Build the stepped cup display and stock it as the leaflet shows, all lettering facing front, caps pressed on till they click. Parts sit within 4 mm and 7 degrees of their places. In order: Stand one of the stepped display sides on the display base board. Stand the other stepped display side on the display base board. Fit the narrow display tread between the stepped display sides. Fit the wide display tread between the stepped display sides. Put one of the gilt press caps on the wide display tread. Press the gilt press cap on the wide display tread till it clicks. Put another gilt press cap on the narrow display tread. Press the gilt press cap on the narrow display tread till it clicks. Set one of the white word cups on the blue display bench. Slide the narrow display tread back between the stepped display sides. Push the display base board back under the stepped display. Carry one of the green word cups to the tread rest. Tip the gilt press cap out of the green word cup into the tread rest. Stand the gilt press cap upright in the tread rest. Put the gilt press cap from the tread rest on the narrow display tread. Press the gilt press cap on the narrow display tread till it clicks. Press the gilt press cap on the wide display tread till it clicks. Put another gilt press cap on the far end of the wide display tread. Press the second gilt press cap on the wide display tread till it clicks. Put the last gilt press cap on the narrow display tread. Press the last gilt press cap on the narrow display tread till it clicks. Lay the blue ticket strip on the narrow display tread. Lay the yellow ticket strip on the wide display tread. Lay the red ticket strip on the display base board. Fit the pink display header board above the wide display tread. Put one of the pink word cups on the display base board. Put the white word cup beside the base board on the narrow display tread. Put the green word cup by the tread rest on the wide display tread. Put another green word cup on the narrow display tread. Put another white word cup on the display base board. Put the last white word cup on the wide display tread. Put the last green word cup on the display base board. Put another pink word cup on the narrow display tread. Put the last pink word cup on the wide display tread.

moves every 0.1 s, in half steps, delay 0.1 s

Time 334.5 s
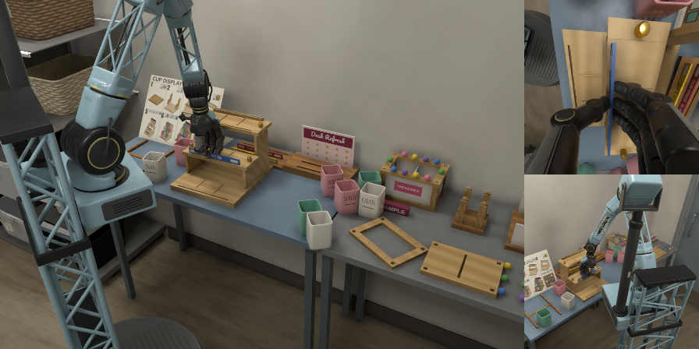C531 R443716650506599509548489587000t500487675i530509677m500509678r470510678e429546592

hold
R500502500t500511495i500494497m500493497r500494497
R500500498t500500501i500499500m500499500r500499500
Rt500499500i500501500m500501500r500501500
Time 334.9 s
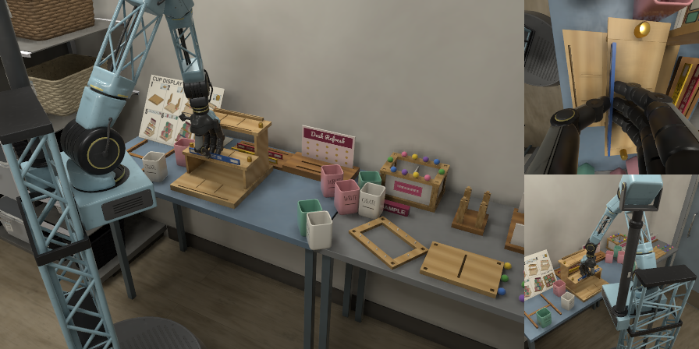C531 R443716650506599509548490587000t500487675i530510678m500510678r470510678e429546591

hold
Rt500499499i500501499m500501499r500501499
hold
Rt500495500i500505500m500505500r500505500
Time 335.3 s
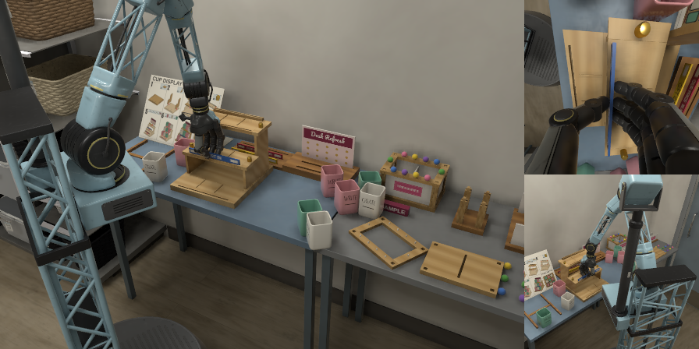C531 R443716650506599508548490587003t500485675i530511677m500512678r470512677e429546591

Rt500489500i500510500m500512500r500509500
Rt500490501i500509501m500510500
Rt500494501m500506500r500506501
Rt500499501
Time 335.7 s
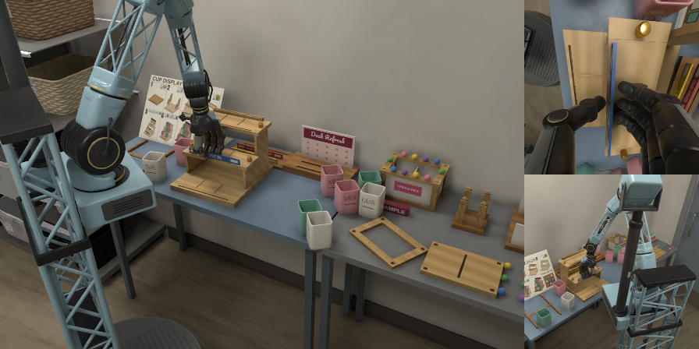C531 R443716650506599508548490587022t500476675i530520678m500522678r470520678e429546591

R502484500t500500501i500502500m500501500r500502500
R502462500
R500448500r500501500
R498446500
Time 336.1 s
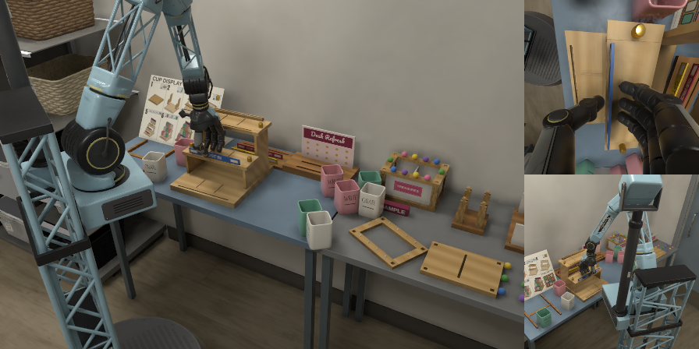C531 R443711650506599508548489587023t500476676i530522678m500522678r470522678e429544588

R500450502
R503450504
R512440516
R525426533
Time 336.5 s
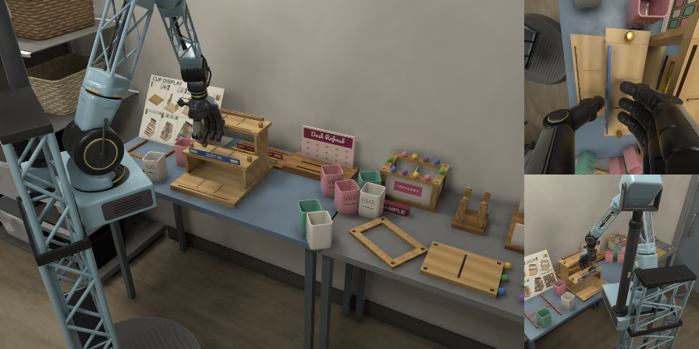C531 R443701651506599508548489587023t500476676i530522678m500522678r470523678e425539580

R540426553498502502500
R552436569
R560452581
R564464586498500502500
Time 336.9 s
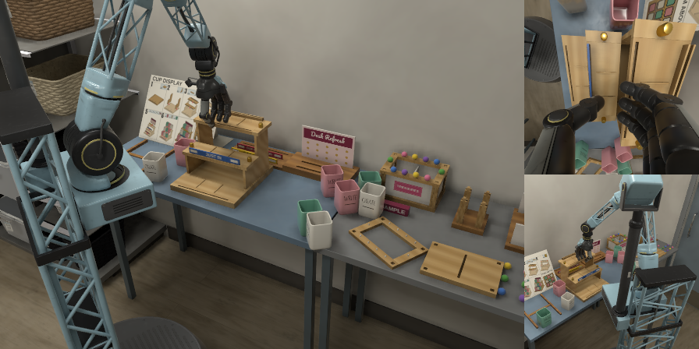C531 R454685665505600508549491587023t500476676i530522678m500522678r470523678e427539577

R565472588e552538539
R565478590500502500500e553542545
R565488590500502500500
R565500590500502500500
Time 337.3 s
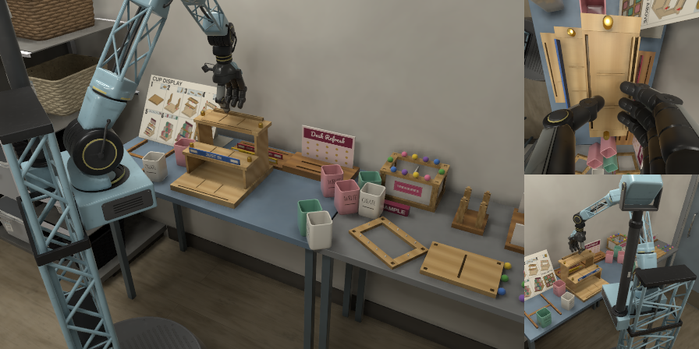C531 R467680684504600506550492586023t500476676i530522678m500522678r470523678e438548587

R565520588500502500500
R560538583
R552562571500502498500
R545580560
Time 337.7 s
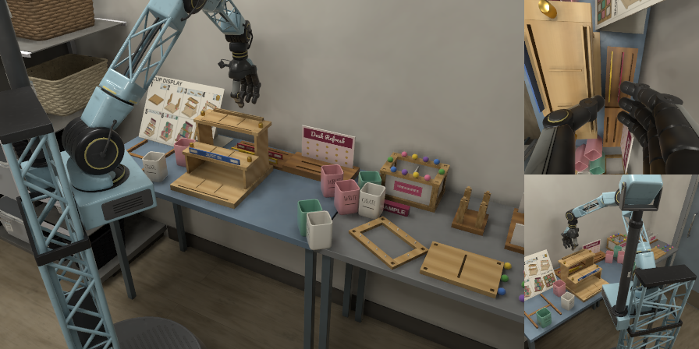C531 R478685699503600505551494586023t500476676i530522678m500522678r470523678e445559597

R531596546500500500500
R523604531e535572546
R515608520502502500500e530566538
R510608513e523560535
